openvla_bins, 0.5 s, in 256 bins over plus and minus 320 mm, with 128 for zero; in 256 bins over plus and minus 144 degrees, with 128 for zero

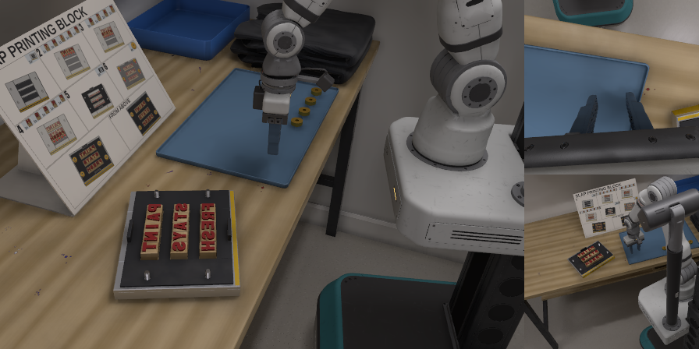R 24 -65 1092, -5 81 58, -10 57 -81, 38. Camera 655, 5 -81 -59

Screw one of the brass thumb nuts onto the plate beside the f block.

146 102 173 130 95 104 89
